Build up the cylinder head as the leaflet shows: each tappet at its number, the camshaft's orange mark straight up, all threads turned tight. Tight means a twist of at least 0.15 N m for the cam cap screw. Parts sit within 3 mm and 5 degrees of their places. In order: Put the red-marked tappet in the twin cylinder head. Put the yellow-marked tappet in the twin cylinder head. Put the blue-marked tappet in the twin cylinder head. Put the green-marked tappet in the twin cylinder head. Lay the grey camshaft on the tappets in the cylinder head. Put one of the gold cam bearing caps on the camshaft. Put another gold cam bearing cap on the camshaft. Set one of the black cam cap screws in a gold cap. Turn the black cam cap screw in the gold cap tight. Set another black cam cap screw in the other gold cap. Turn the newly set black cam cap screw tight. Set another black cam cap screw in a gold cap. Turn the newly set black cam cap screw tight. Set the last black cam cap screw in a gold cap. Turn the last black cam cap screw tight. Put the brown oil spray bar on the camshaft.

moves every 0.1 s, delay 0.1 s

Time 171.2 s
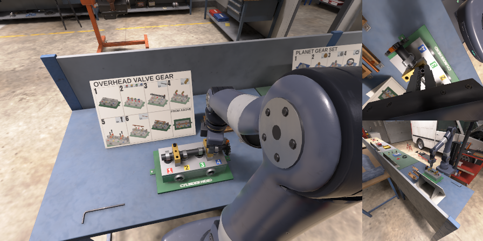C546 R528631344501600500464500407012e531524276 E489546

R500501500500552500510
R500501500500511500507
R500501500500466500500
R501499500500445500500
R501499499500441500500
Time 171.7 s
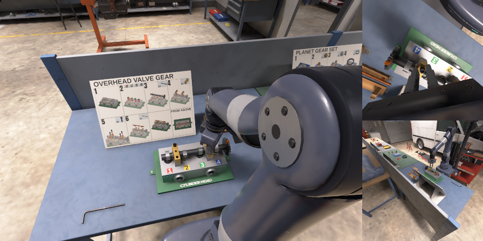C546 R528631344501600499468500405019e531524277 E489546

R500499500500439500500
R500500500500440500500
R501500500500441500500
R501499500500440500500
R500499500500440500500
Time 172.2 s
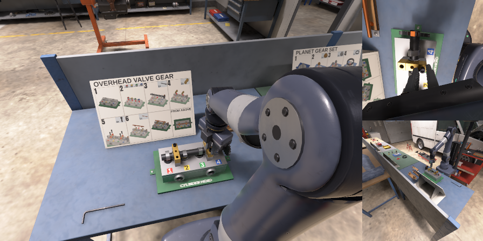C546 R528631344501600500564499423019e531524276 E489546

R500499500500439500500
R500500500500441500500
R501500500500440500500
R501500500500439500500
R500499499500439500500
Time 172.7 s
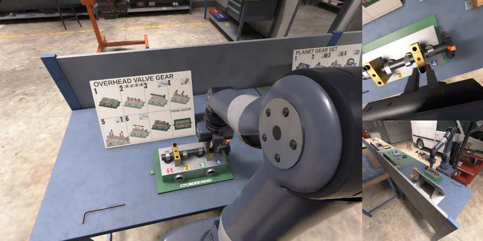C546 R528631344501600500593500536019e531524276 E489546

R500499500500441500500
R501500500500441499500
R501500500500440499500
R500500500500440500500
R500499500500440500500
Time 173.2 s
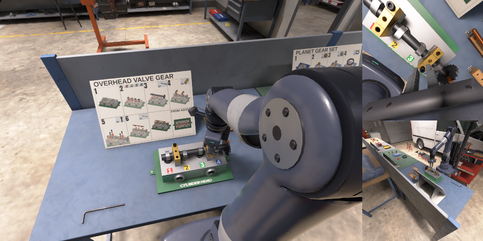C546 R528631344501600499508500600019e531524276 E489546

R500499500500441500500
R500499500500440500500
R501500500500440500500
R501500500500439500500
R500500499500445500500
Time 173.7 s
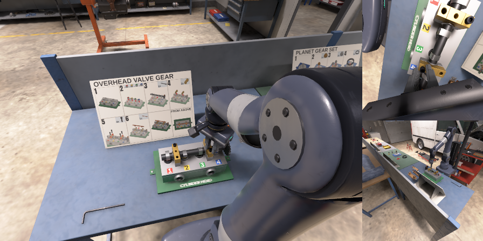C546 R528631344501600499414501551019e531524276 E489546

R500500499501464500500
hold
R501499500500498500500
hold
hold
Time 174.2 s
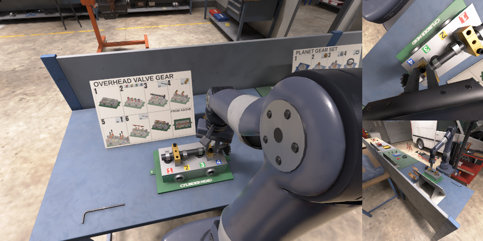C546 R528631344501600500402501521019e531524276 E489546

R500500500500525500482
R500500500500550500500
R500500500500560501500
R501500500500560501500
R501500500500561500500
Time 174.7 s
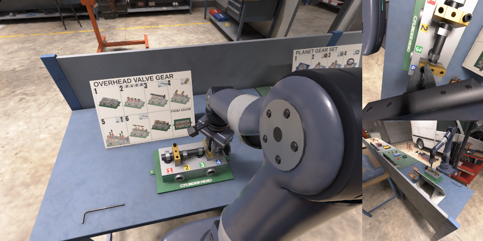C546 R528631344500600500448500586012e531524276 E489546

R501500500500560500500
R501500500500561500500
R501500500500561500500
R501500500500560500500
R500500500500560501500
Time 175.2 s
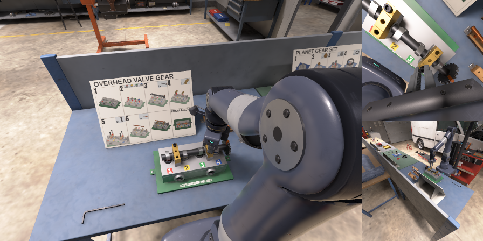C546 R528631344501600500555499583011e531524276 E489546

R500500500500560501500
R500500500500559501500
R500500500500559500500
R500500500500561500500
R500500500500561501500
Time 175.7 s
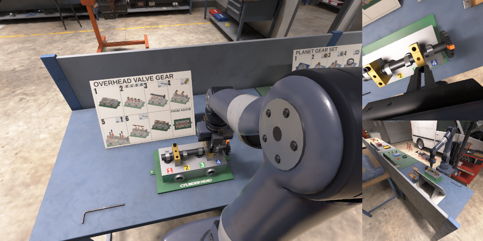C546 R528631344501600500599499487011e531524276 E489546

R500500500500561501500
R501500500500560501500
R501500500500559500500
R501500500500561500500
R501500500500560500500
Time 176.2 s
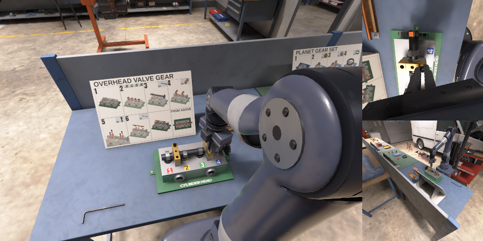C546 R528631344501600500531499405011e531524276 E489546

R500500500500560500500
R500500500500560500500
R500500500500561500500
R501500500500552500510
R501500500500510500508
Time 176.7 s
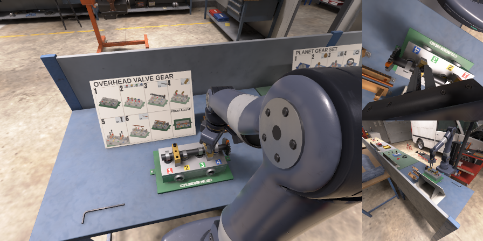C546 R528631344501600499437500423011e531524276 E489546

R500500500500465500500
R500500499500444500500
R500500499500440500500
R501500500500441500500
R501500500500441500500
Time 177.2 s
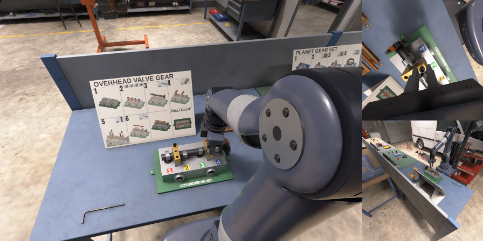C546 R528631344501600500513499401019e531524276 E489546

R500500500500440500500
R500499500500439500500
R500499500500441500500
R501500500500441500500
R501500500500439500500
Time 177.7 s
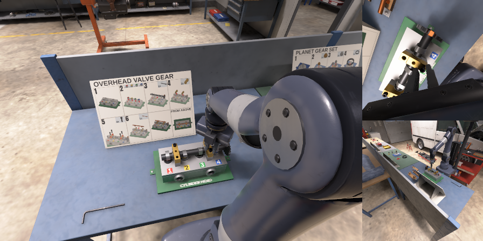C546 R528631344501600500591499458019e531524276 E489546

R500500500500439500500
R500500500500440500500
R501500500500440500500
R501500500500439500500
R500500499500440499500
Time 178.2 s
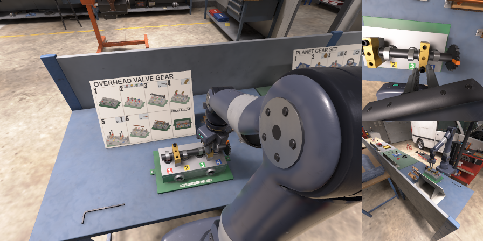C546 R528631344500600499577500564019e531524276 E489546

R500500499500440499500
R500499500500439500500
R501499500500440500500
R501500500500440500500
R500500500500440500500
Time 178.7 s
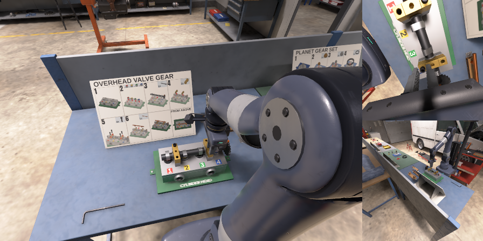C546 R528631344501600499465501594019e531524276 E489546

R500500500500440500500
R500500500501439500500
R501500500501443500500
R501499500500464500500
hold
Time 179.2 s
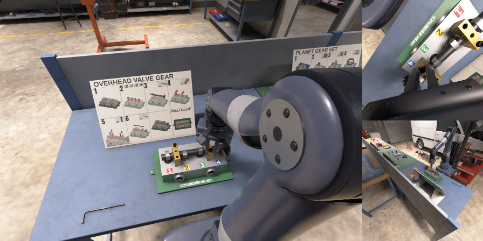C546 R528631344501600500404501526019e531524276 E489546

R500500500500498500500
hold
hold
R501500500500525500481
R501500500500550500500
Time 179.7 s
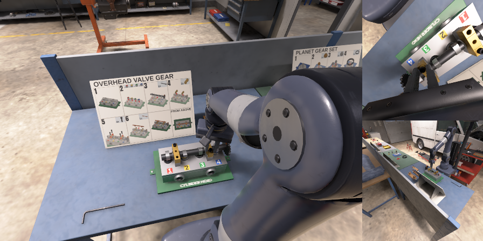C546 R528631344501600500407501535018e531524276 E489546

R500500500500559500500
R500500499500559501500
R500500499500560501500
R500500499500560500500
R500500500500560500500
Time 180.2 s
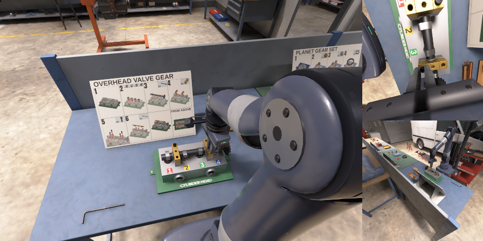C546 R528631344501600500491500600012e531524276 E489546

R500500500500560501500
R500500500500560501500
R500500500500561501500
R500500500500560501500
R500500500500561501500
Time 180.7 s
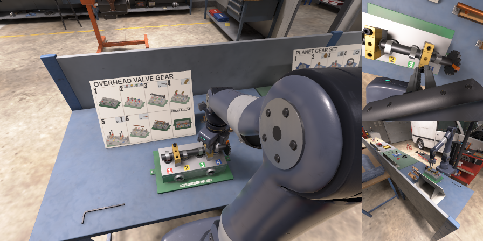C546 R528631344501600500585499552012e531524276 E489546

R500500500500561501500
R500500500499560501500
R500500500500561501500
R500500500500560500500
R501500500500560500500
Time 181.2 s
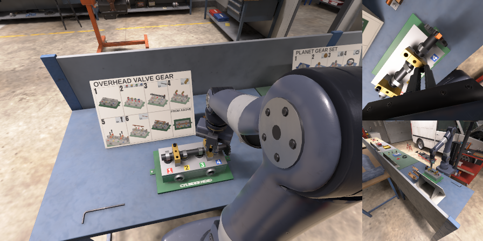C546 R528631344501600500589499454012e531524276 E489546

R501500500500560501500
R501500500500561500500
R501500500500560500500
R501500500500561500500
R501500500500560500500
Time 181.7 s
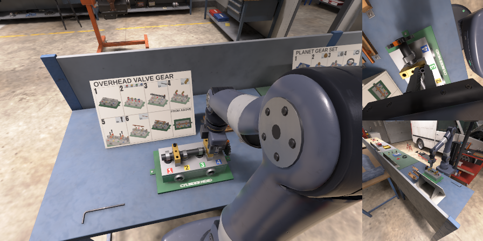C546 R528631344501600500498500400012e531524277 E489546

R501500500500561500500
R501500500500551500510
R501500499500510500507
R500500499500465500500
R500499500500444500500
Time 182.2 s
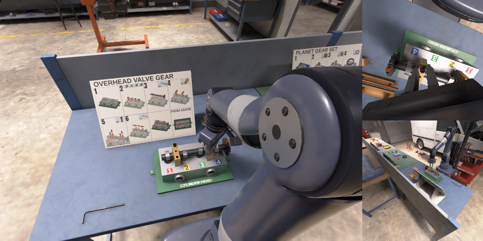C546 R528632344501600500449500414019e531524276 E489546

R500499500500440500500
R500500500500440500500
R500500500500439500500
R501500500500440500500
R501499500500440500500
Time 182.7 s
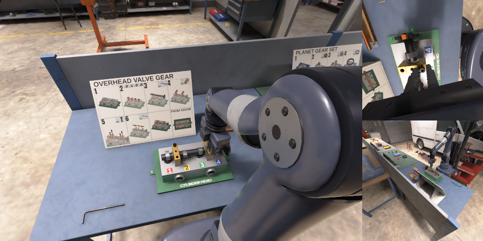C546 R528631344501600500555499417019e531524276 E489546

R500499500500440500500
R500500500500440500500
R501500500500441500500
R501500500500440500500
R500499500500441500500
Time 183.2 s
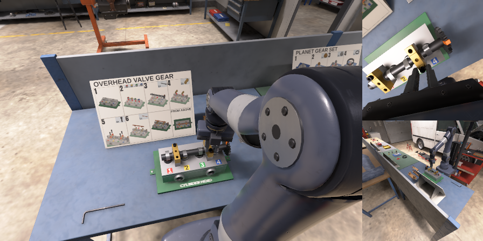C546 R528631344501600499600499503019e531524277 E489546

R500499500500441500500
R500500500500439500500
R501500500501439500500
R501500499501440500500
R501499499500440499500
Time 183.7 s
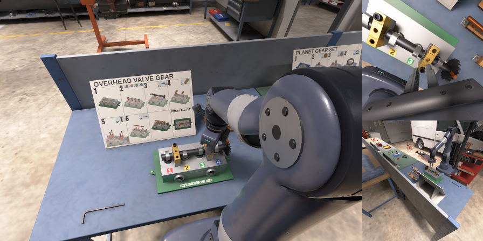C546 R528631344500600500531500595019e531524276 E489546

R500500500500440499500
R500500500500439500500
R500500500500439500500
R500499500500441500500
R500499500500440500500
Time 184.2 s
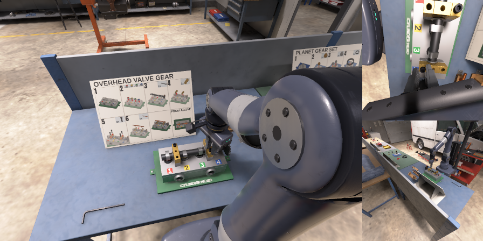C546 R528631344501600500436501577019e531524276 E489546

R501500500500444500500
R501500500500464500500
hold
hold
R500500500501500500500
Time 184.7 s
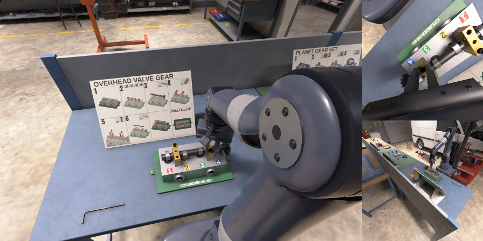C546 R528631344501600499402501522019e531524276 E489546

hold
R501500500500500500500
R501500500499504500481
R500500500500525500500
R500499499500548500500
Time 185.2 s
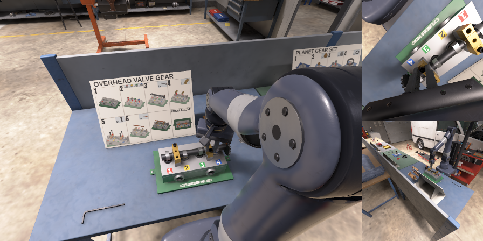C546 R528631344501600500407501536013e531524276 E489546

R500499499500559500500
R500499499500560501500
R500499499500560501500
R500499500500560500500
R500499500500561500500
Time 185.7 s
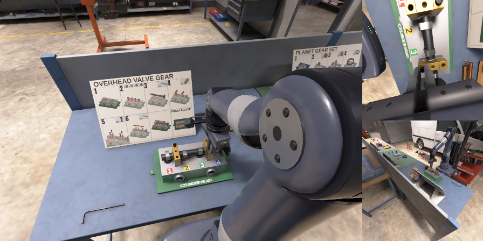C546 R528631344501600500491500600012e531524276 E489546

R500499500500561501500
R500499500500559501500
R500499500500560500500
R500499500500560500500
R500499500500560501500
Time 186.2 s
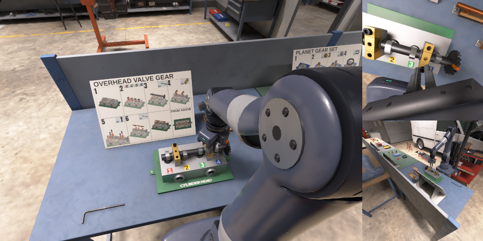C546 R528631344501600500586499551012e531524276 E489546

R500499500500559501500
R500500500500561501500
R500500500500561501500
R500500500500560501500
R500500500500559500500
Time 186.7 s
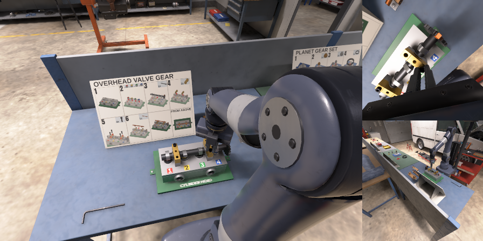C546 R528631344501600499589499454012e531524277 E489546

R501500500500560500500
R501500500500560500500
R501500500500559500500
R501500500500561500500
R501500500500560500500
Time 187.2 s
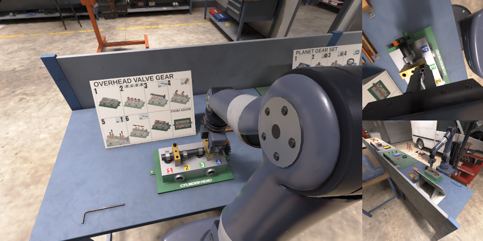C546 R528631344501600499487500401012e531524277 E489546

R501500500500561500500
R501500500500553500510
R501500500500511500507
R500499499500466500500
R500499499500444500500
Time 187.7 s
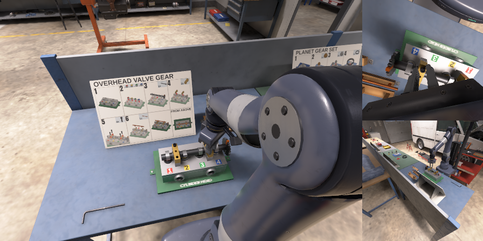C546 R528631344501600499448500415019e531524276 E489546

R500500500500440500500
R500500500500439500500
R500500500500439500500
R501500500500439500500
R501500500500440500500
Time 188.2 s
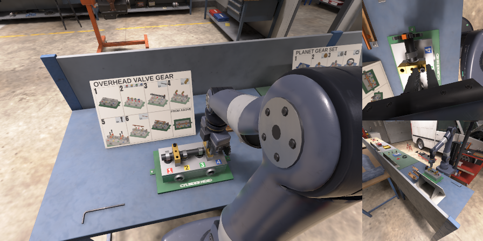C546 R528631344501600500545499411019e531524277 E489546

R500499500500439500500
R500499500500440500500
R500500500500440500500
R501500500500440500500
R501500499500440500500
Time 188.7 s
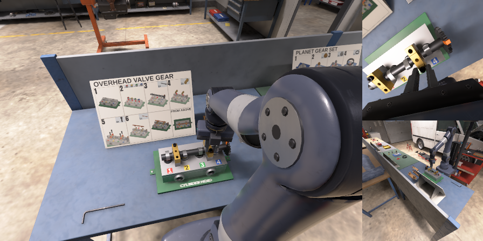C546 R528631344501600500600499501019e531524277 E489546

R501500499500439500500
R500500500500441500500
R500500500500441500500
R500500500500439500500
R501499500501440500500
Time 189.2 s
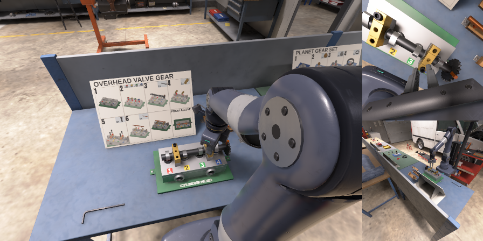C546 R528632344501600499531501595019e531524277 E489546

R501499500501440500500
R500500500500440499500
R500500500500439499500
R500500500500440500500
R501500500500440500500
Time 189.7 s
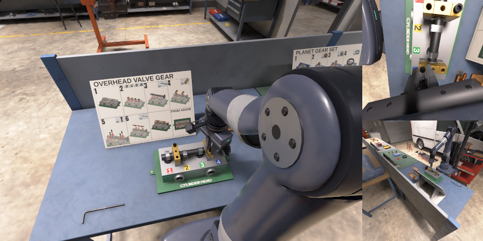C546 R528631344501600500435501576019e531524277 E489546

R501500500500445500500
R500499500500465500500
hold
R500500500501498500500
hold
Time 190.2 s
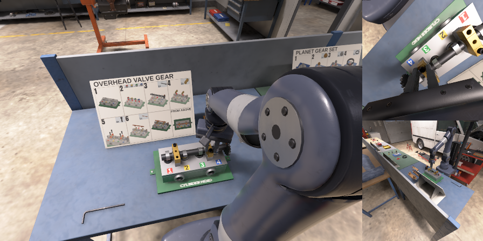C546 R528631344501600500402501522019e531524277 E489546

R501500499500500500500
R501500499499504500481
R501500500500525500500
R500500500500548500500
R501499500500558500500
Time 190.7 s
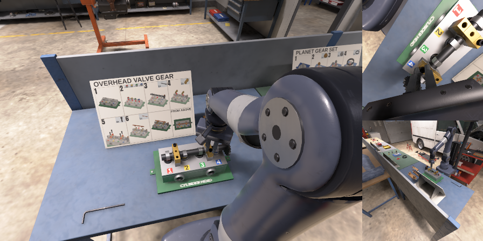C546 R528632344501600500417501555012e531524276 E489546

R501499500500560501500
R501500500500561500500
R501500500500561500500
R501500500500560500500
R501500500500560500500
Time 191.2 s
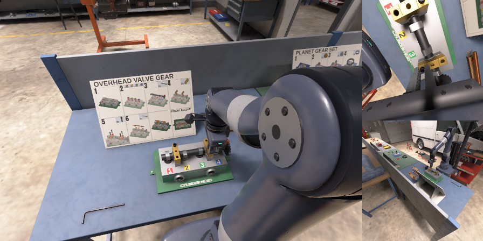C546 R528632344501600500502500600012e531524277 E489546

R501500500500561500500
R501500499500561500500
R501500499500561500500
R501500499500561501500
R501500499500560501500
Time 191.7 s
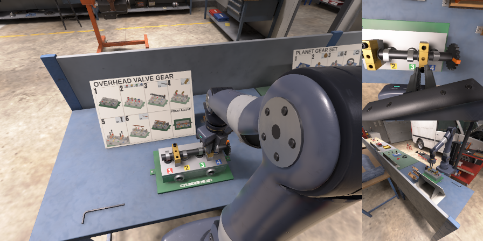C546 R528632344501600500595499531012e531524276 E489546

R501500499500560500500
R500500499499561500500
R500500499499561501500
R500500499500560501500
R500500499500560500500
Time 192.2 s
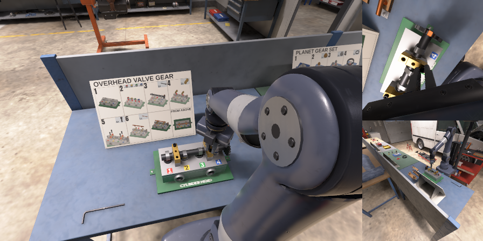C546 R528632344501600499576499435012e531524277 E489546

R500500499500559500500
R500500499500560500500
R500500499500561501500
R500500500500561501500
R500500500500560500500
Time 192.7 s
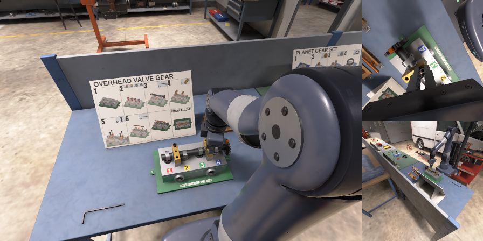C546 R528632344501600500465500406012e531524277 E489546

R500500500500552500510
R500500500500510500506
R500500500500466500500
R500499500500444500500
R501499500500439500500
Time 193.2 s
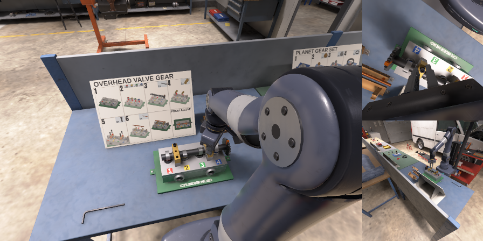C546 R528632344501600500468500405018e531524277 E489546

R501500500500439500500
R500500500500440500500
R500500500500440500500
R501500500500439500500
R501500500500441500500
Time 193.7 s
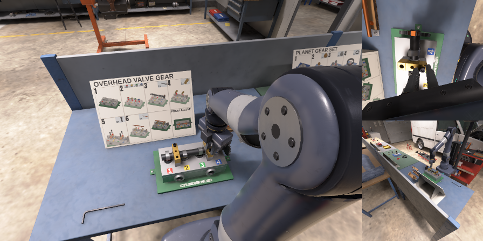C546 R528632344501600500564499423018e531524277 E489546

R500499499500439500500
R500499499500441500500
R501500500500440500500
R501500500500439500500
R500500500500441500500
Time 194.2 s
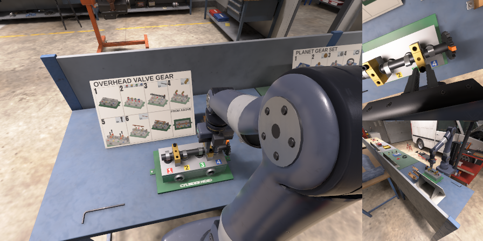C546 R528632344501600499594500534018e531524277 E489546

R500500500501439500500
R500500500501441500500
R501499500500439499500
R501500500500439499500
R500500500500439500500
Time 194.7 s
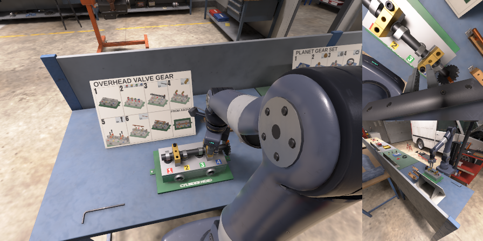C546 R528632344501600500519500598018e531524277 E489546

R500500499500441500500
R501500500500440500500
R501500500500440500500
R500499500500441500500
R500499500501445500500
